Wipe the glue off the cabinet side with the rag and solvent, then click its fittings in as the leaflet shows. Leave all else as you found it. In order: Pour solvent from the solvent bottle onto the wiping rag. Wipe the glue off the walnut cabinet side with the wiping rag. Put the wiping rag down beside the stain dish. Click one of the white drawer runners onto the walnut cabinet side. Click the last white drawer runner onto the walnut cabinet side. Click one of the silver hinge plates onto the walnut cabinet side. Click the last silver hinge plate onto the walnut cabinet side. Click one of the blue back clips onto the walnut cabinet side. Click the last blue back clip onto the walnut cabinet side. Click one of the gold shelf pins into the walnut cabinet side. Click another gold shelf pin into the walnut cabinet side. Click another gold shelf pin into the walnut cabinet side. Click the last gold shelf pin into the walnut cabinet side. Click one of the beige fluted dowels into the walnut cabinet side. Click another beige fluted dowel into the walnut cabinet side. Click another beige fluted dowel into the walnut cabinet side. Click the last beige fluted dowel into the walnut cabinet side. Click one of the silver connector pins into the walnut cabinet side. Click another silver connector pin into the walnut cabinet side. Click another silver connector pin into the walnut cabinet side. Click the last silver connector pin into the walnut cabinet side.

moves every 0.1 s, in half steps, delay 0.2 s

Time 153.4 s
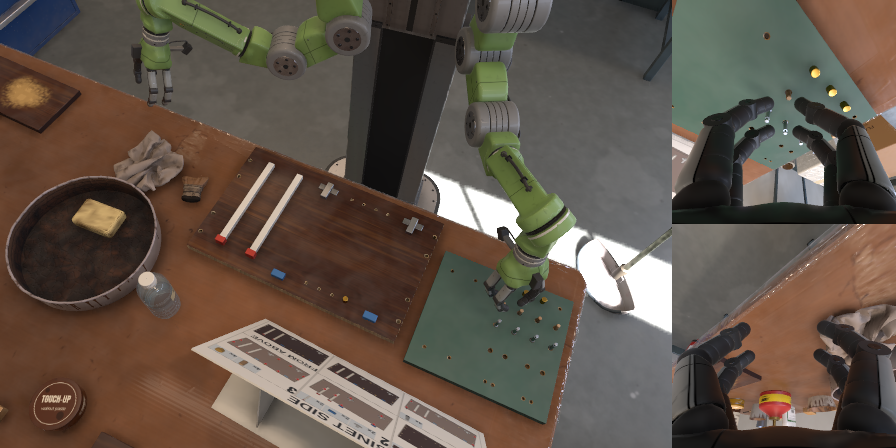C560 R389743481470594484550501413072t518456646i518544646m482544646r482456646e478714485 L602746343505598484594500534021t519518647i518481647m482482647r482518646e591708427

L582502502500470498500
L556504502500476500500
L536510502
L526518503498496498500
L514512501
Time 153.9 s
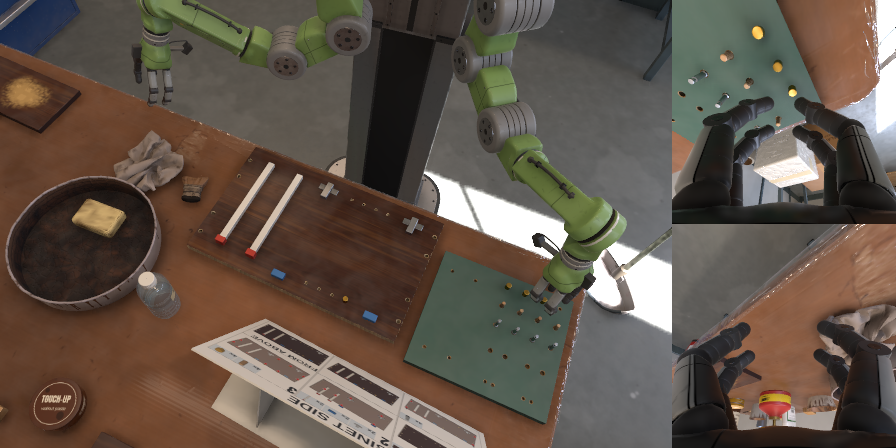C560 R389743481470594484550501413072t518456646i518544646m482544646r482456646e478714485 L623747343509599486582501558021t519518647i518481647m482482647r482518646e597706423

hold
L500500502500500500500
hold
hold
L502516502
L502534502
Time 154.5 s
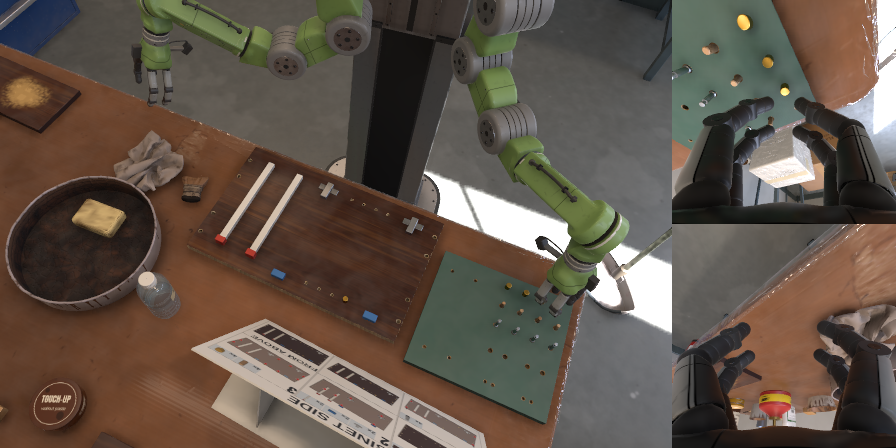C560 R389743481470594484550501413072t518456646i518544646m482544646r482456646e479714485 L626750343510598486581500558021t519518647i518481647m482482647r482518646e598707424

L502538504
L500530502
L500516502
hold
hold
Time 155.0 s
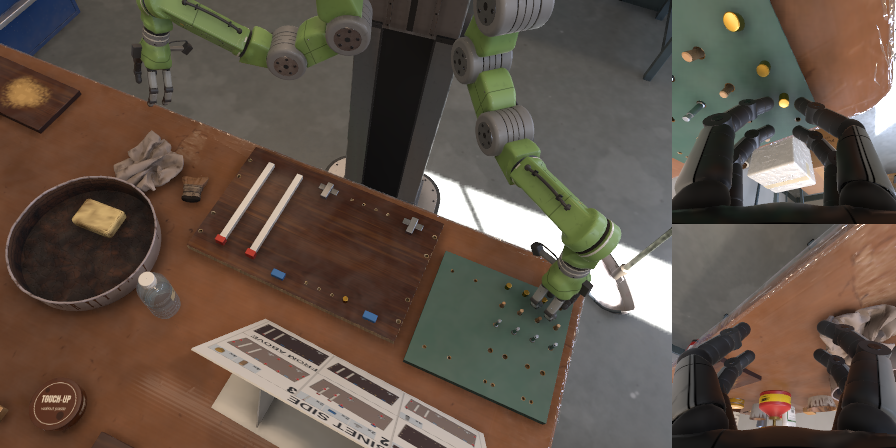C560 R389743481470594484550501413072t518456646i518544646m482544646r482456646e479714485 L626757343510599486581500558021t519518647i518481647m482482647r482518646e598710425

hold
L500500502t500495500i500505500m500505500r500496500
hold
Lt500495500i500505500m500505500r500496500
Lt500495500i500505500m500505500r500495500
Lt500495500i500505500m500505500
Lt500499500i500502500m500505500r500495500
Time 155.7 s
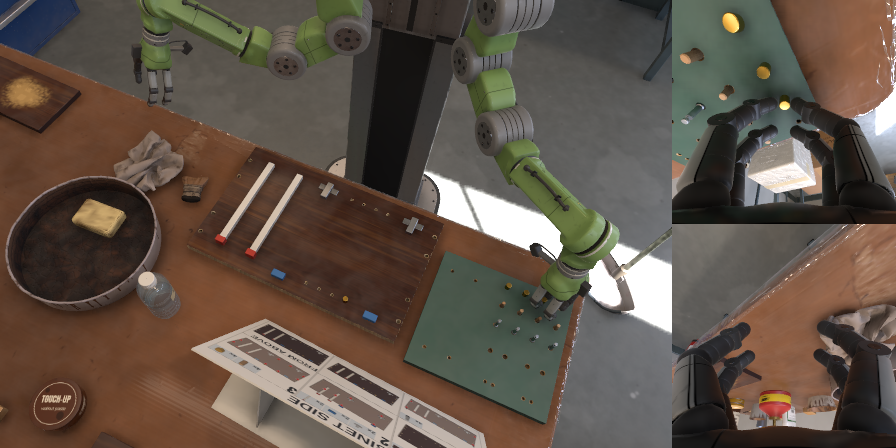C560 R389743481470594484550501413072t518456646i518544646m482544646r482456646e479714485 L626757343510598486581500558012t519514647i518485647m482486647r482515646e598711425

Li500500499m500505500r500495500
Li500500499m500505500r500495500
Lt500500499m500505500r500495500
Lt500498499i500502499m500502499r500499499
Lt500491497i500512496m500510495r500490495
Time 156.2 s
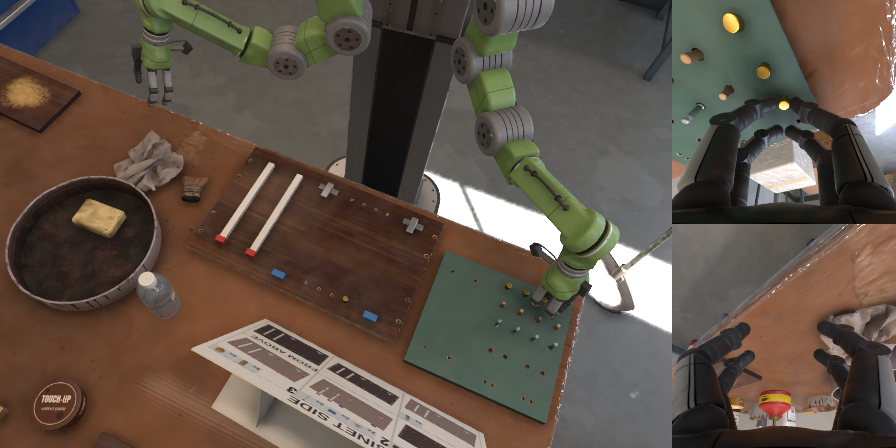C560 R389743481470594484550501413072t518456646i518544646m482544646r482456646e479714485 L626757343510598486581500558010t519512647i518486647m482492647r482509647e598711425

Lt500485493i500521490m500519488r500481489
Lt500481491i500526486m500524485r500476486
Lt500482491
L500488502i500525487
L500468502
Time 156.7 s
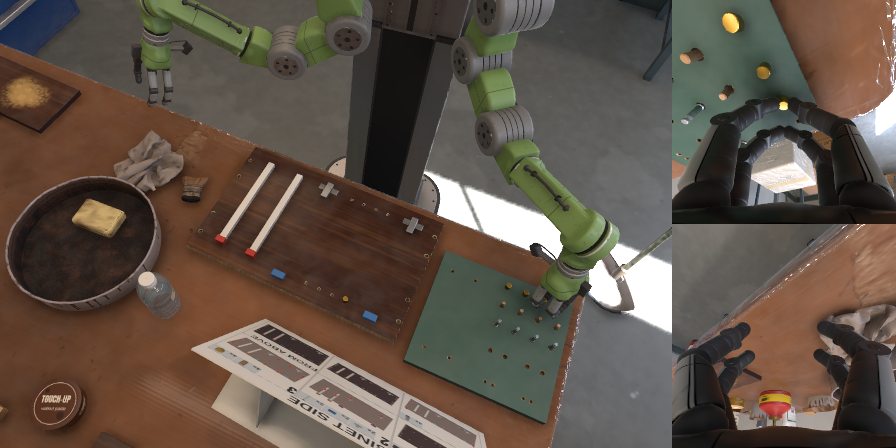C560 R389743481470594484550501413072t518456646i518544646m482544646r482456646e479714485 L626757343510598486581500558006t519510646i518488646m482496645r482506645e598711425

L490446503500502500500
L472430503500504500500
L443438504500512500500
L413462507500520500500
L395484509502526500500
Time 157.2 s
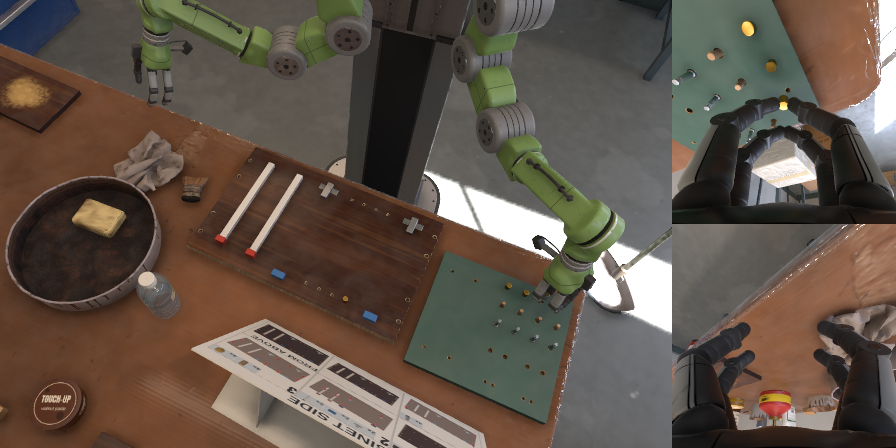C560 R389743481470594484550501413072t518456646i518544646m482544646r482456646e479714485 L623748344510598485582500557006t519510646i518488646m482496645r482506645e597707424

L389494509502526500500
L387498508502526502500
L387500508500526502500
L387500508500526502500
L387500508500526502500
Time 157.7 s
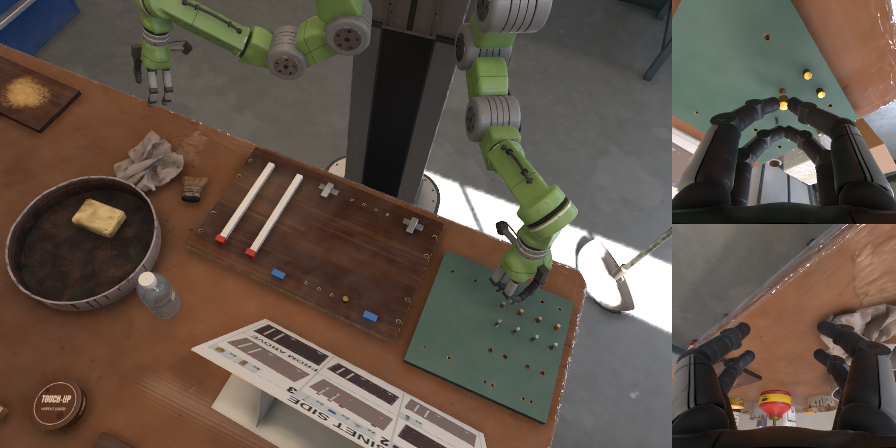C560 R389743481470594484550501413072t518456646i518544646m482544646r482456646e479715485 L597742345508598484592499539006t519510646i518488646m482496645r482506645e590705429

L387500508502526502500
L389500509502526502500
L389498507500526502500
L389500507500526502500
L389500507500526502500
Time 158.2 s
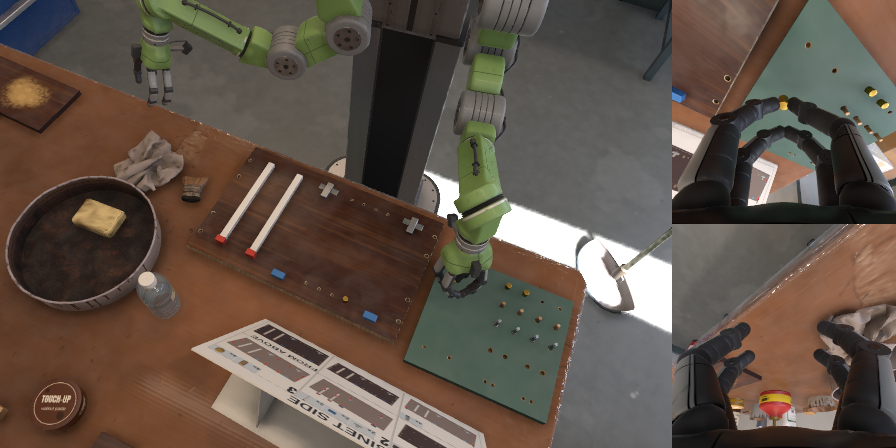C560 R389743481470594484550501413072t518456646i518544646m482544646r482456646e479715485 L568742347504598483598499517006t519510646i518488646m482496645r482506645e583704430

L389498509500526502500
L389498509500526502500
L389498509500526502500
L389498507500526502500
L391498507500526502500
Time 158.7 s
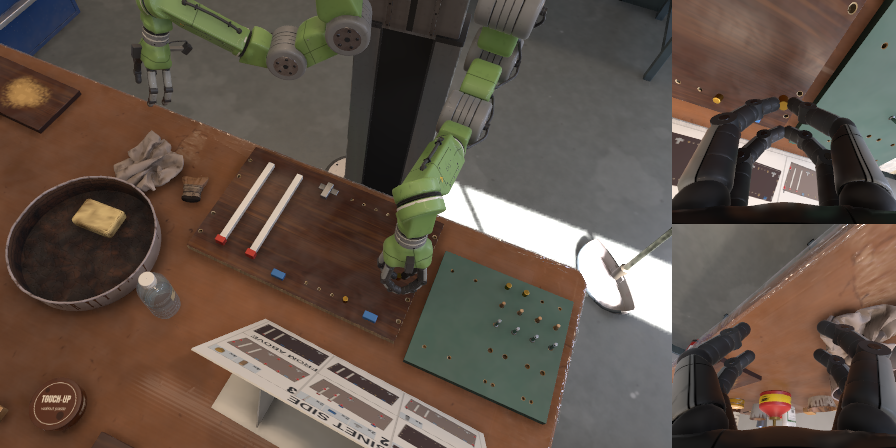C560 R389743481470594484550501413072t518456646i518544646m482544646r482456646e479714485 L538743349500598482600499494006t519510646i518488646m482496645r482506645e573703426

L391498507500526502500
L389498507500528502500
L391502507500526502500
L399508506500526502500
L419524506498522502500
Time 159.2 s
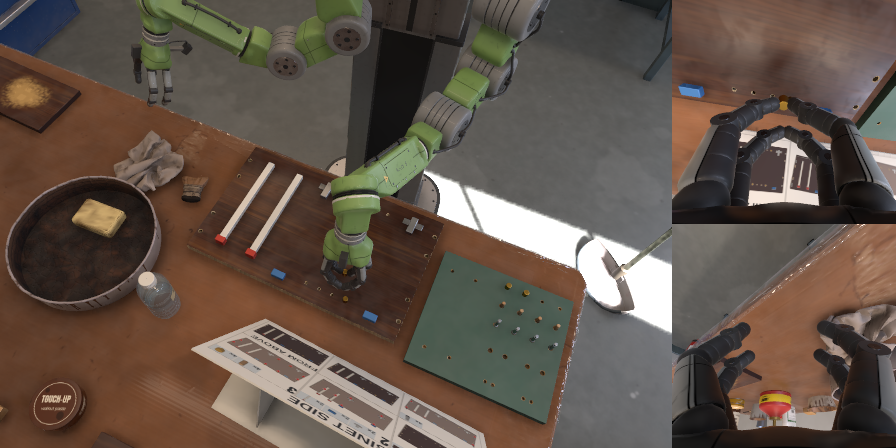C560 R389743481470594484550501413072t518456646i518544646m482544646r482456646e479715485 L509743351496599484596499471006t519510646i518488646m482496645r482506645e560698420

L447540503498514502500
L474548503
L492540501
L502528500
hold
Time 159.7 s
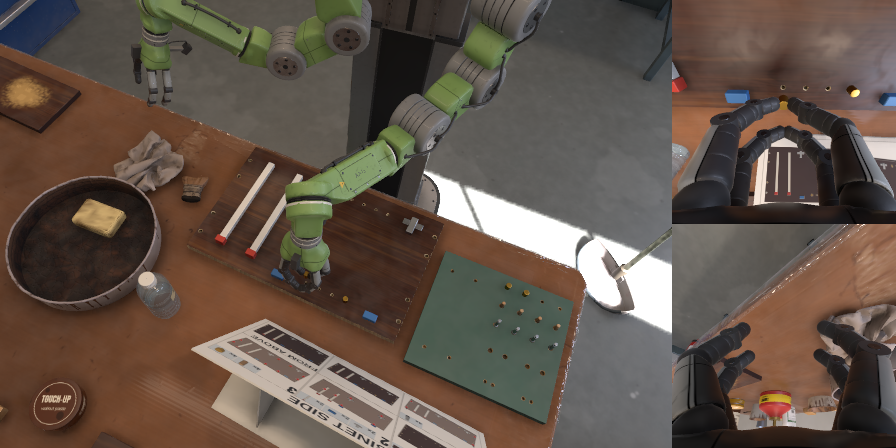C560 R389743481470594484550501413072t518456646i518544646m482544646r482456646e479714485 L490750353494599484590499457006t519510646i518488646m482496645r482506645e549697416

hold
hold
hold
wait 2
L506498501
hold
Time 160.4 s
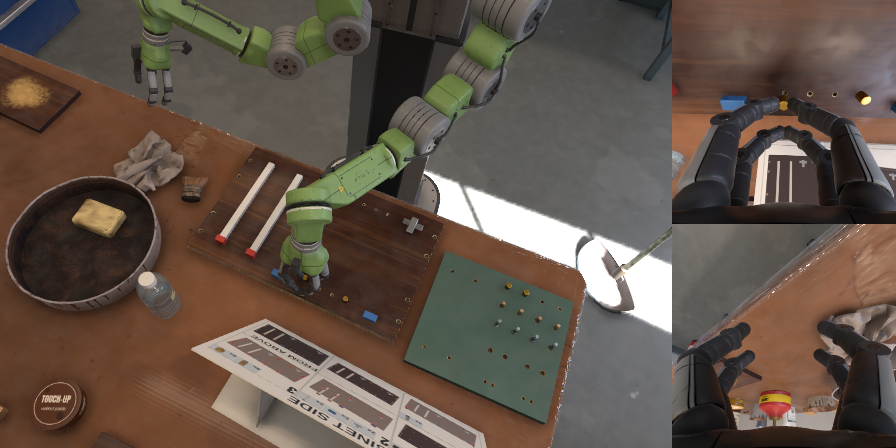C560 R389743481470594484550501413072t518456646i518544646m482544646r482456646e479714485 L490754353493598484590500457006t519510646i518488646m482496645r482506645e550699417

hold
hold
L502504500498500498500
L502508500498500496500
L502508502
L502506502
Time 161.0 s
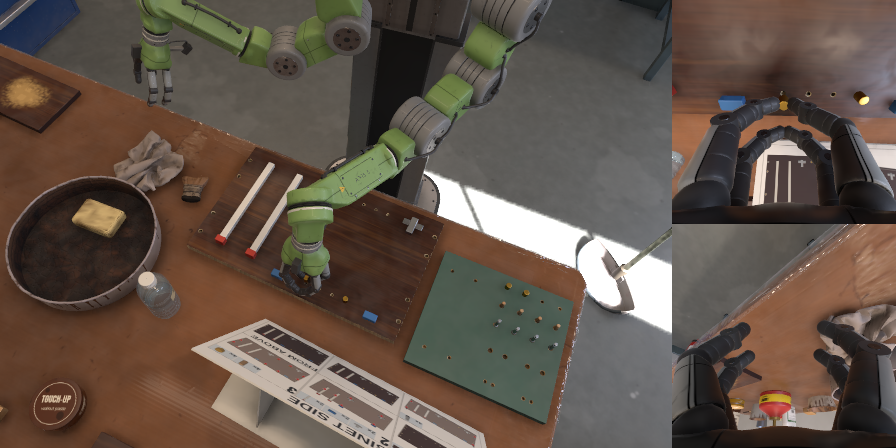C560 R389743481470594484550501413072t518456646i518544646m482544646r482456646e479714485 L490754352493598484590499457006t519510646i518488646m482496645r482506645e550699417

L502508502
L504510502
hold
hold
L504506500
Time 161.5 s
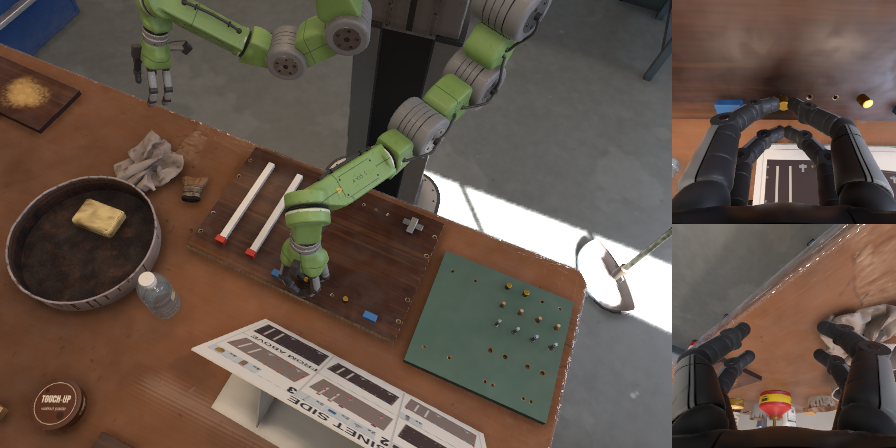C560 R389743481470594484550501413072t518456646i518544646m482544646r482456646e479714485 L490756352495598483590498457006t519510646i518488646m482496645r482506645e549700417

hold
Lt500480490i500528485m500526484r500474484
L504510502t500478488i500531483m500528482r500471482
L504514502i500531482m500529481
L504518502
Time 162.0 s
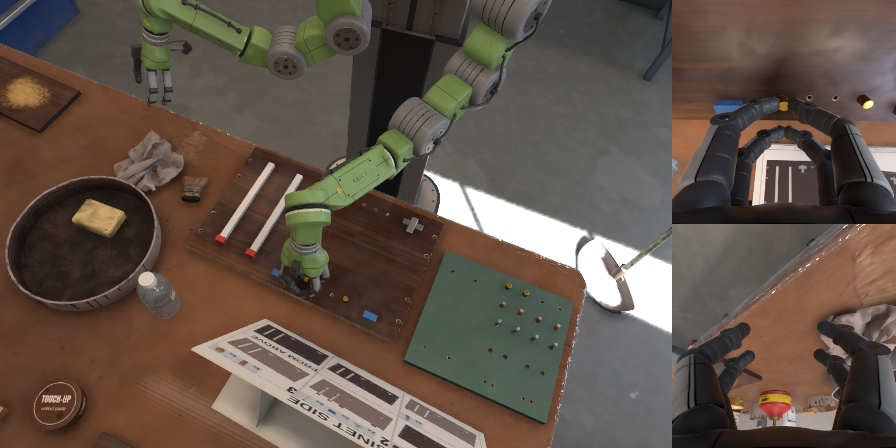C560 R389743481470594484550501413072t518456646i518544646m482544646r482456646e479714485 L490756352494598483590498457005t519510646i518488646m482496645r482506645e549700417

L506520503
L506520503
L504516502
L504506502
L504502502
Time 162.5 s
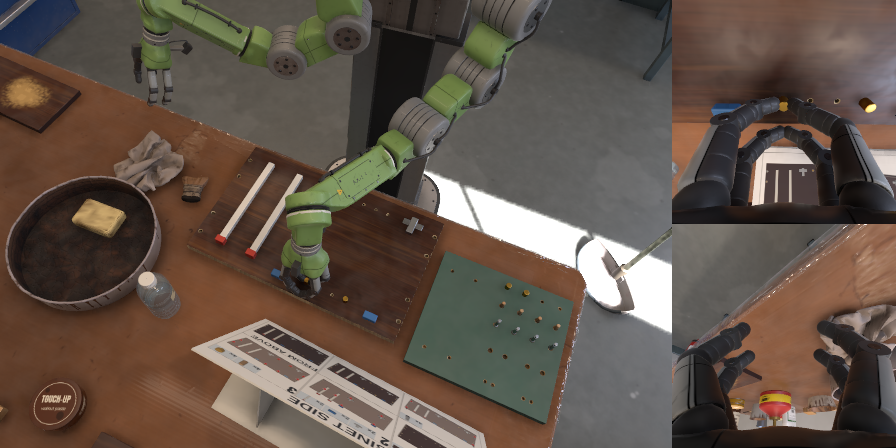C560 R389743481470594484550501413072t518456646i518544646m482544646r482456646e479715485 L490758353494598483590498457005t518509646i518488645m482496645r482506645e549700417

hold
hold
L504500502t500489495i500517493m500516492r500484492
Lt500499500i500501500m500501500r500499500
L504500500t500501500i500499500m500499500r500501500
Lt500501500i500499500m500499500r500501500
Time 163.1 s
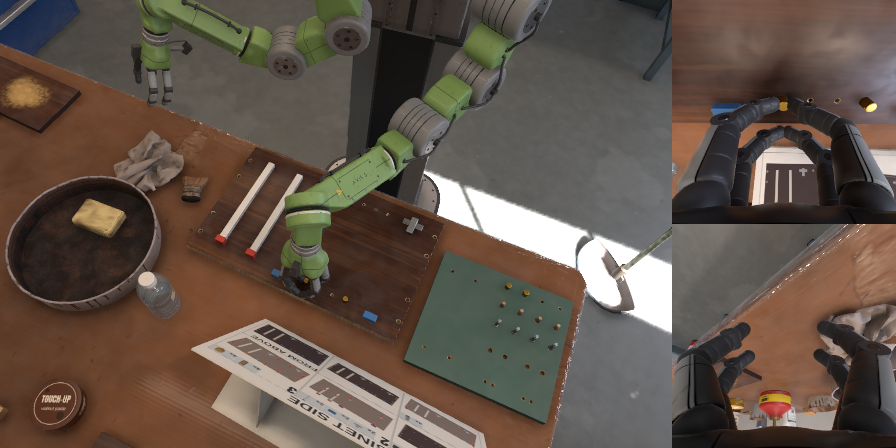C560 R389743481470594484550501413072t518456646i518544646m482544646r482456646e479714485 L490758352495598483590498457006t518510646i518488646m482495645r482506645e549700417

Lt500502499i500499499m500499499r500501499
L502498502t500503499i500499499m500498499r500502499
Lt500507500i500493500m500490500r500508500
L502494500t500505501i500492501m500490501r500509501
L504476500i500495501m500491501
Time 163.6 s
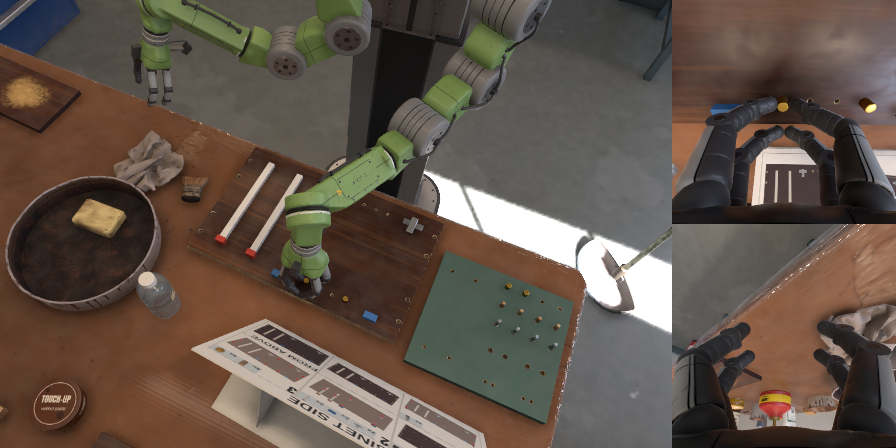C560 R389743481470594484550501413072t518456646i518544646m482544646r482456646e479714485 L491758353495598483590498457012t518513646i518485645m482493645r482508645e549700417

L506458501i500500501r500504501
L518450502500496500500t500501500i500503500
L534456501500490500500r500502500
L564470501500480500500r500501500
L593486499500472500500
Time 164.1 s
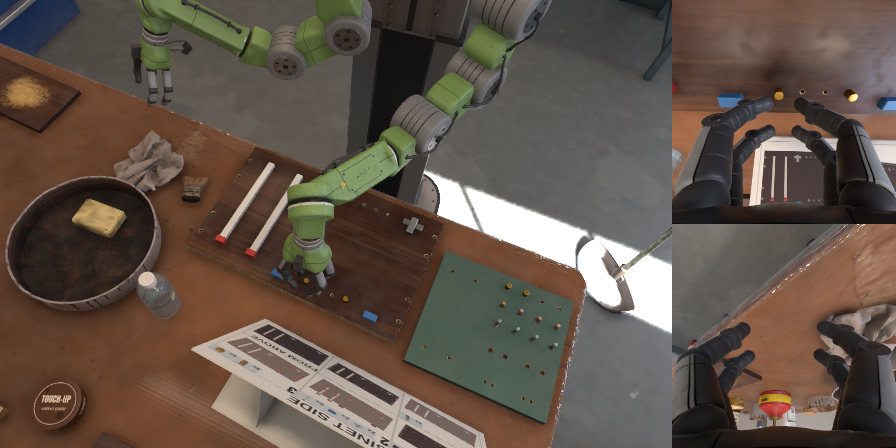C560 R389743481470594484550501413072t518456646i518544646m482544646r482456646e479714485 L493750352495598483591498459022t518518647i518480646m482482646r482517646e550698417

L611496497500468500500
L617498498500466500500
L617498498502464500500
L617498498502464500500
L617500498500464500500
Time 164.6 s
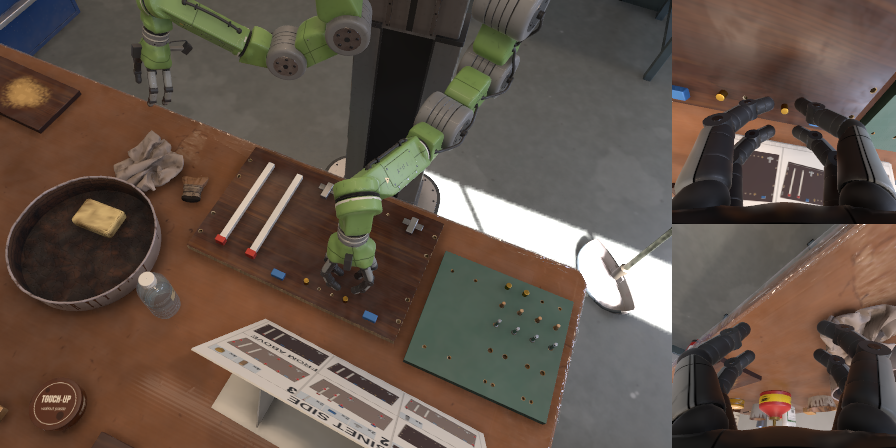C560 R389743481470594484550501413072t518456646i518544646m482544646r482456646e479714485 L514747352498598482598498480021t518519646i518481646m482482646r482518646e563701422

L619500498500464498500
L619500498500464498500
L619498498500464500500
L617500498500464500500e534508518
L617498498500464498500e531506513
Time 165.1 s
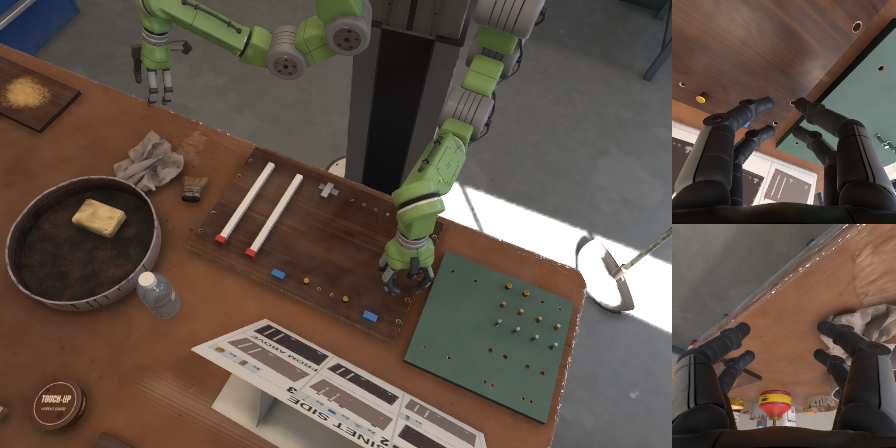C560 R389743481470594484550501413072t518456646i518544646m482544646r482456646e478714485 L547747351503598482599499514021t518519646i518481646m482482646r482518646e576703429

L617500498500466498500e527504511
L617498498500466500500e527500511
L615500500500466500500e526500505
L617498500500464500500e524500500
L617500500500464498500e522500496
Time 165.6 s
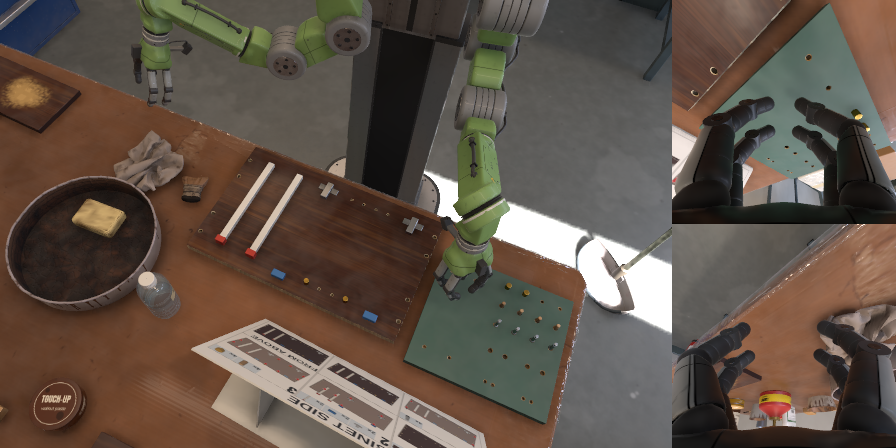C560 R389743481470594484550501413072t518456646i518544646m482544646r482456646e478715485 L577746349508598484590500544021t518519646i518481646m482482646r482518646e584704433

L615498498500466498500e523498490
L611498497500466500500e524498484
L603500498500468500500
L578504500500474498500
L554504500498480498500
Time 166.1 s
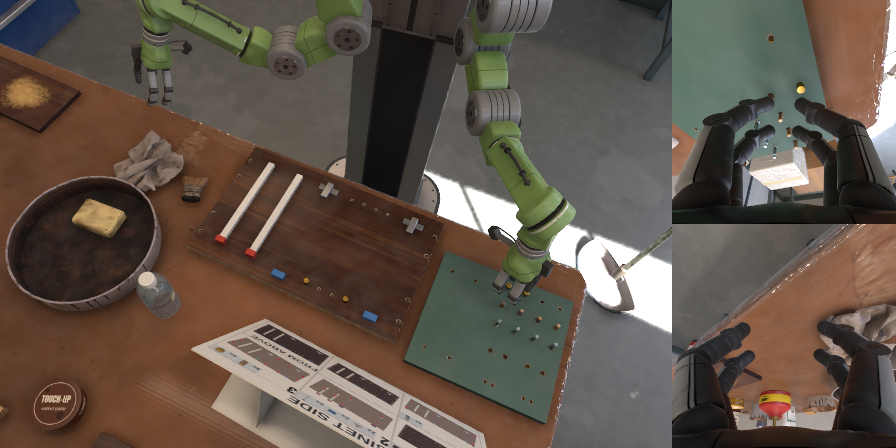C560 R389743481470594484550501413072t518456646i518544646m482544646r482456646e478715485 L606746349511599487572501569021t518519646i518481646m482482646r482518646e590704431

L534510501498488498500
L524516502
L514514501
L506504501500500500500
hold
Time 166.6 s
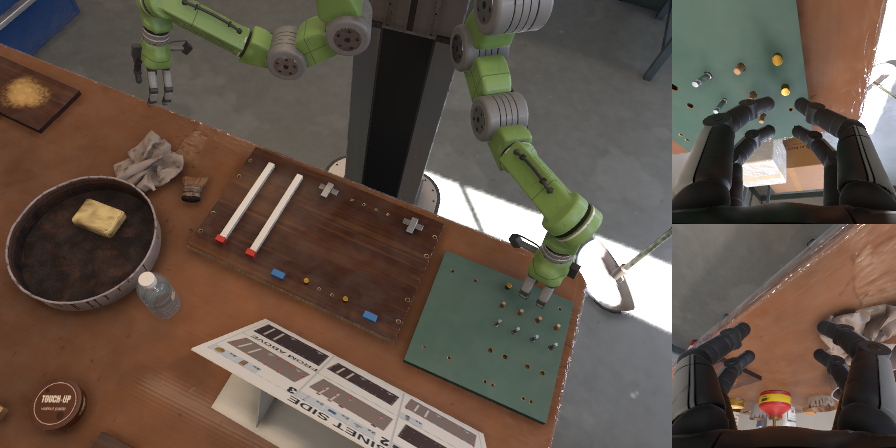C560 R389743481470594484550501413072t518456646i518544646m482544646r482456646e478715485 L617749348513598489563500577021t518519646i518481646m482482646r482518646e594704429

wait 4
L500500502
hold
hold
hold
L500518502
L500534502
